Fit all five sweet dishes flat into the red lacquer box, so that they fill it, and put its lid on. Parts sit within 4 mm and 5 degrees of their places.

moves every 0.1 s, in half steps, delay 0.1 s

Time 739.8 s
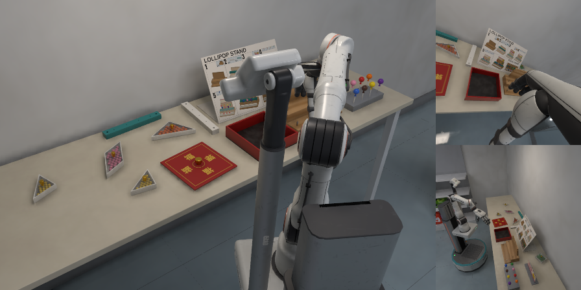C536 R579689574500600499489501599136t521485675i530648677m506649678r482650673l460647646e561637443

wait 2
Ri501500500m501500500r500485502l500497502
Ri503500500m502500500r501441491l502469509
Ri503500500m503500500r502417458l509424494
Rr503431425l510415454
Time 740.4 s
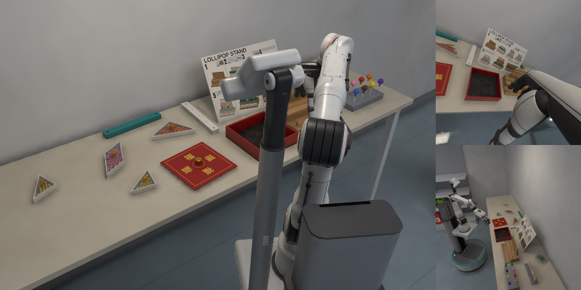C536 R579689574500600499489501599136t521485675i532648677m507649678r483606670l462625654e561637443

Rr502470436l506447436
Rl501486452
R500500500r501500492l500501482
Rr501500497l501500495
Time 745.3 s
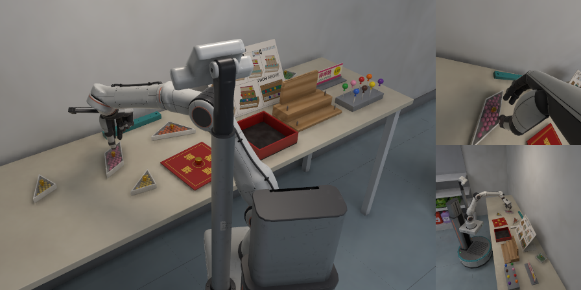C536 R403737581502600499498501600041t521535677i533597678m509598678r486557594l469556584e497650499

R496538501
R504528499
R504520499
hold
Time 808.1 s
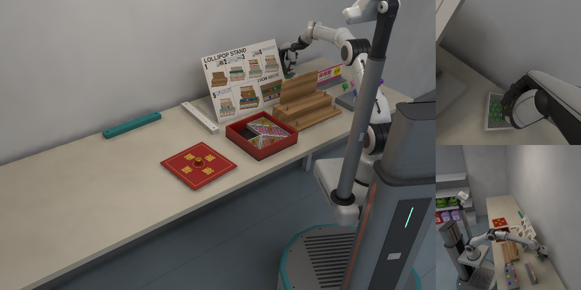C536 R593750766500600500441500581007t522551676i534579678m509579677r486557593l470555584e639669642

Rt501508498r500500496l501501496
Rm500497499r500500496l501501497
Rr500500496l501501497
Ri498495499r500501496l500501497
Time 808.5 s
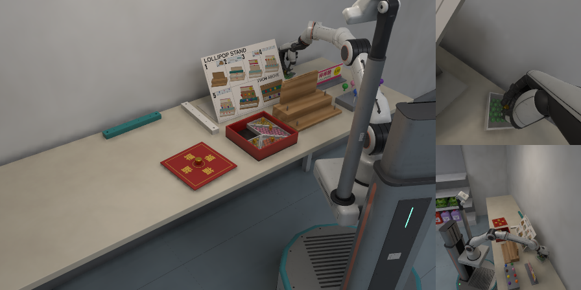C536 R593750766500600500441500581005t521552676i534578678m508579677r486557588l470557579e639669642

Rr500501496l500501497
Rt501508498r500501496l500501497
R500496498r499501496l500501497
Ri499495498r499501497
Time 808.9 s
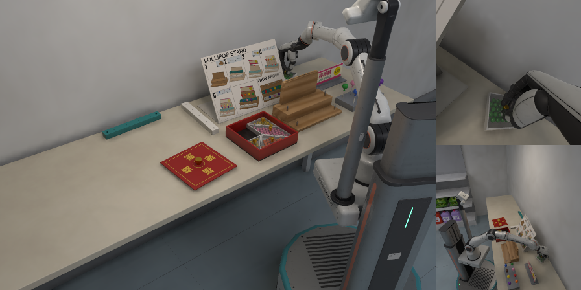C536 R593750766500600500441500581005t521552676i533578678m508579677r486558583l470558575e639669642

Rt501509497r499502498
Rm500497499
Rr500502499
R502492498t501509497i499494498r500502499
R502482498
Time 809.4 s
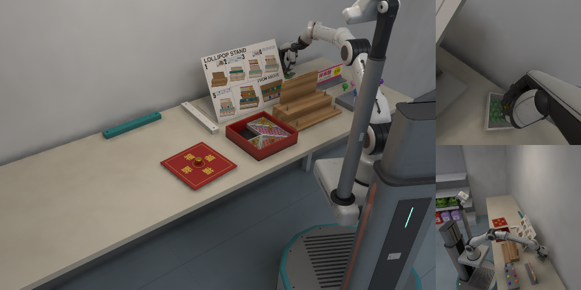C536 R593750766500600500441500581005t521552676i534578678m509579677r486560580l469559573e639669642

R502464498t501510497m500496498
R502442498
R502418498t502510497
R504398497500504500500
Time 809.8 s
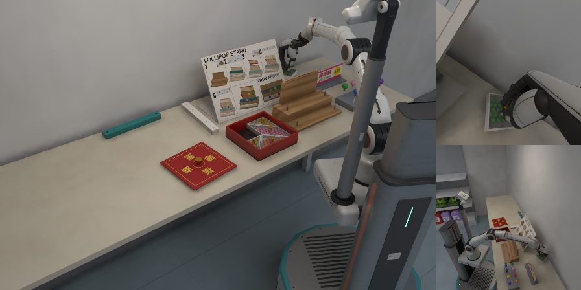C536 R593744766500600500441500581004t521553676i534578678m509579677r486561580l469559573e639668641

R503388493500506500500
R504386489500506500500
R507388483500506500500
R510386476500506500500
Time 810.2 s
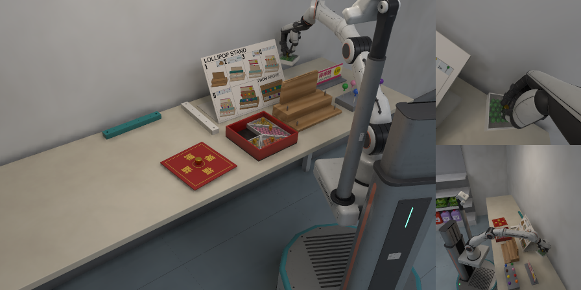C536 R594722765500600500444499583004t521553676i534578678m509579677r486561580l469559573e639666639

R514392461500506500500
R518404445500506500500
R521428430500506500500
R524460421500506498500
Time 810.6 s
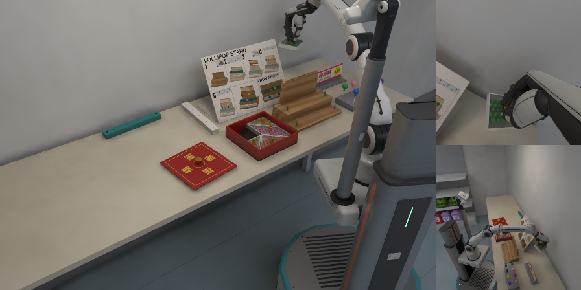C536 R596699758499600501449499586004t521553676i534578678m509579677r486561580l469559573e641658632

R525486413498506498500
R521494402498506500500
R519496390498506500500
R514496386500506498500
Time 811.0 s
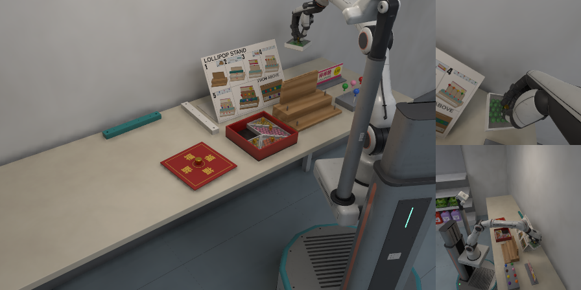C536 R601694739499600502453498588004t521553676i534578678m509579677r486561580l469559573e645644611

R506496388498506498500
R497496389498506498500
R490498388498506498500
R480498390498506500500
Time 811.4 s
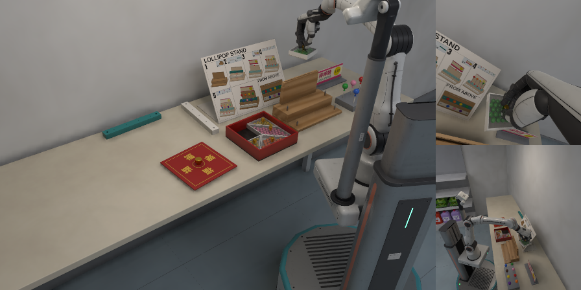C536 R603694715499600503458497590004t521553676i534578678m509579677r486561580l469559573e650636586

R471496391496506501500i498493497
R461496393496506499500
R452496400498506498500
R441498406498506500500
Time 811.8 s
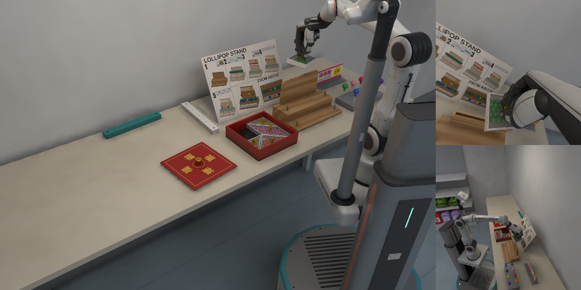C536 R598694694499600503462497592004t521553676i534578678m509578677r486561580l469559573e657635566

R433496411496506501500
R428496416496506501500
R421496423498506500500
R414498429498506500500
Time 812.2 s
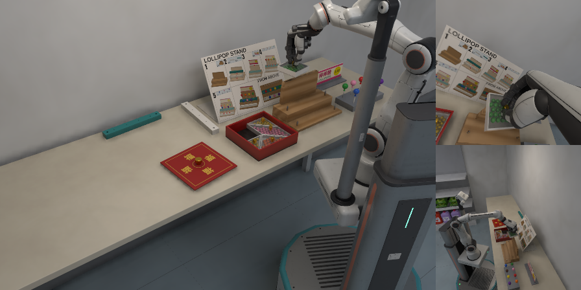C536 R583694672499600503467497595004t521553676i534578678m509578677r486561580l469559573e665636559

R408498434496506501500
R405500440496506501500
R404506446498506500500
R407528452498504502500
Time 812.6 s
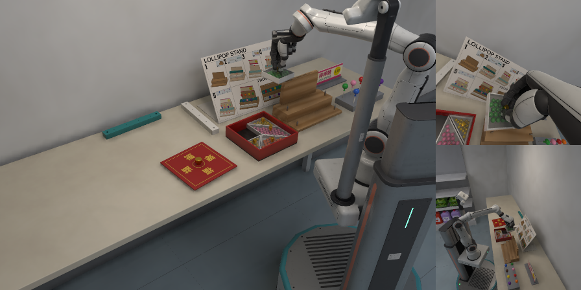C536 R564694657500600503473497596004t521553676i534578678m509578677r486561580l469559573e664636566

R421554462498504502500
R441578473498506502500
R456594481498506502500
R474600488498506502500
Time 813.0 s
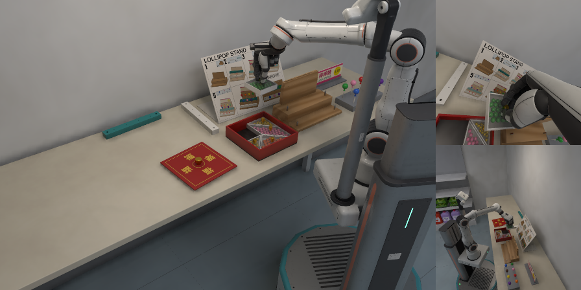C536 R547705648500600503477497597004t521553676i534578678m509578677r486561580l469559573e654635573

R485594494498506502500
R494580499500504502500
R498560498500502502500
R502540498500502502500
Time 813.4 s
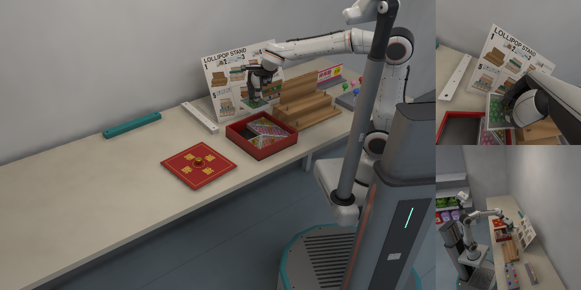C536 R542725646500600503481497598004t521553676i534578678m509578677r486561580l469559573e647635576

R502522500
R502510500
hold
hold
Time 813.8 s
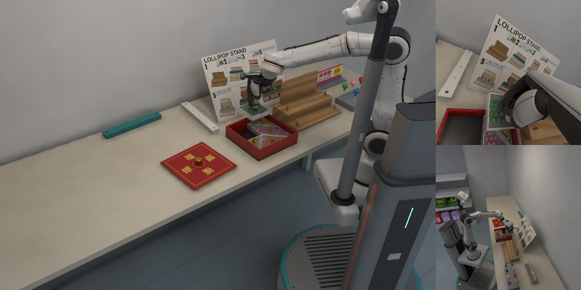C536 R542732646499600503482497598004t521553676i534578678m509578677r486561580l469559573e645635576

hold
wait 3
R502498502
hold
hold
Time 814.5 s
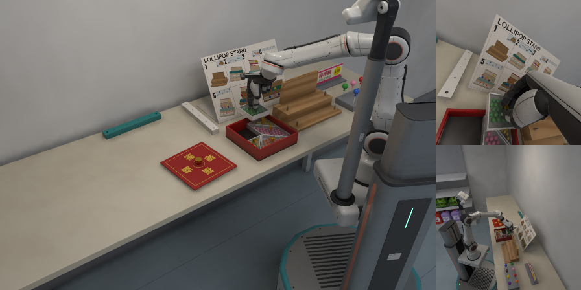C536 R542732646499600503482497598004t521553676i534578678m509578677r486561580l469559573e645635576

hold
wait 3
R499498492
R495498483
R492498475
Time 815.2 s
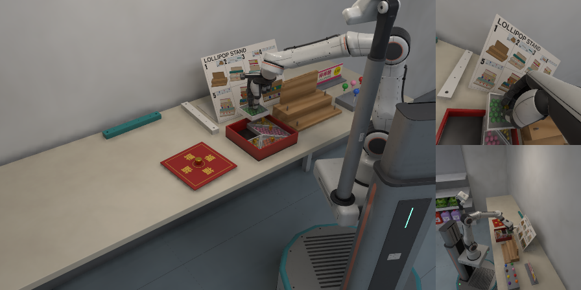C536 R542732646499600503482497598004t521553676i534578678m509578677r486561580l469559573e645635576

R489498471
R489498469
R487498468
R487498468
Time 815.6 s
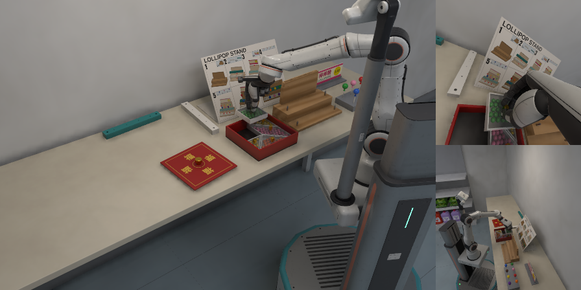C536 R540733640499600503482496598004t521553676i534578678m509578677r486561580l469559573e645635576

R489500467
R489500467
R489500469
R487500470500498498500
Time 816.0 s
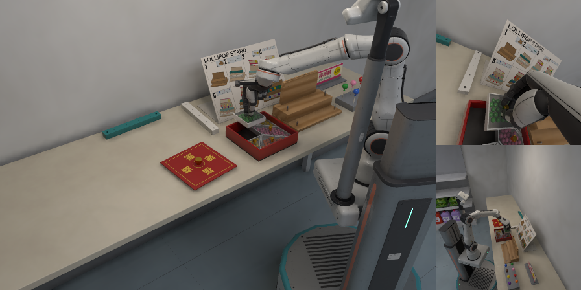C536 R537733633499600504482496598004t521553676i534578678m509578677r486561580l469559573e643635576

R487500470
R489502469
R489506471
R493516481
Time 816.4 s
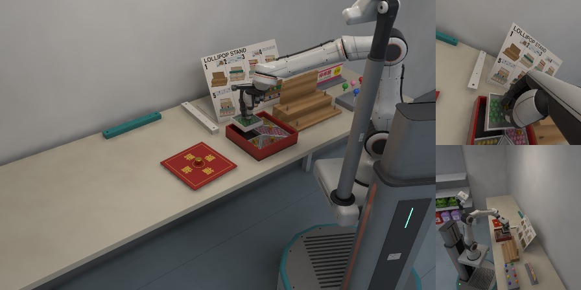C536 R534734626500600504482496598004t521553676i534578678m509578677r486561580l469559573e641636575

R498526490
R502530498
R502528500
R502522500
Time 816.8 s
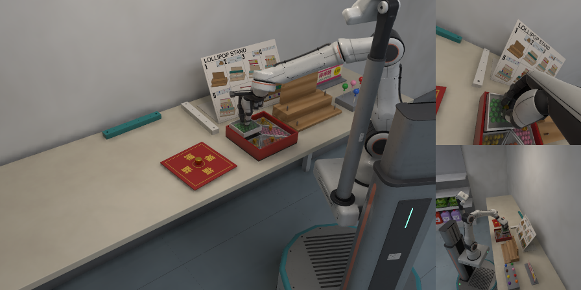C536 R533739623500600504482496598004t521553676i534578678m509578677r486561580l469559573e639636575

R502518500
R502518500
R502518500
R502516500
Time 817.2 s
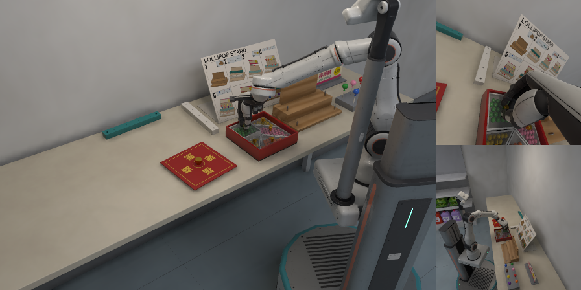C536 R532744623500600503481497598004t521553676i534578678m509578677r486561580l469559573e637636576

R502514500
R502512500
R502508500
hold
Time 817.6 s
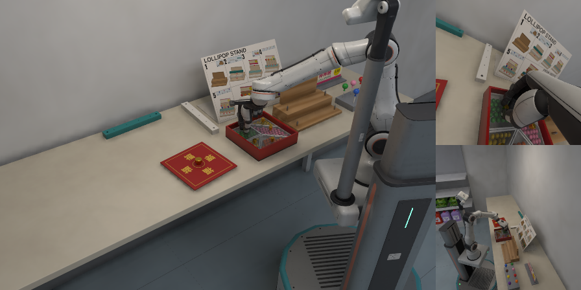C536 R532748623500600504481497598004t521553676i534578678m509578677r486561580l469559573e635637576

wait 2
Rt501505499i499496499m500498499
Rt500499500i500499500m500499500
Ri500501500m500501500
R502496500t500499500i500502500m500502500
R502492500t500498500i500502500m500503500
R502488500t500497500i500503500m500503500
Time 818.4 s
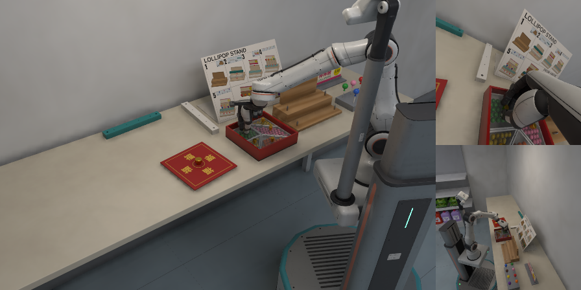C536 R533748623500600504482497598008t521551676i534580678m509580677r486561580l469559573e635637576

R502482500t500491500i500510500m500510500r500497504l500499502
R502472500t500487500i500515500m500514500r500495505l501497508
R500460500t500483500i500518500m500518500r500498508l500499506
R495450495t500489500r500499505l500499503
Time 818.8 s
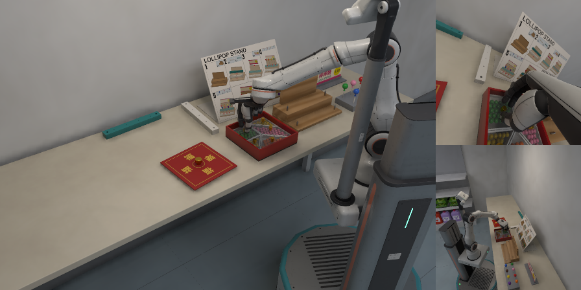C536 R533745623500600504482496598026t521542676i534590678m509590677r486558583l469557576e637636576

R474450474500502500500r500500504l500500502
R452456451498504500500m500502501r500500503l501500502
R435474435r500500503l501500502
R428488428498502498500r500500503l500500502
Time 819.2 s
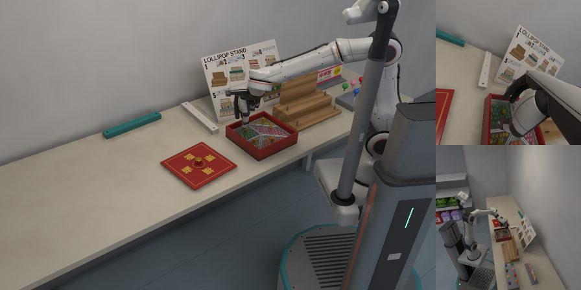C536 R527734618499600503483497599049t521531676i534602678m509602678r486557589l469557580e636637575

R425498425498502498500r500500503l500500502
R423500423498502500500r500500503l500500502
R423500423498502500500
R423500423496502501500l501499501
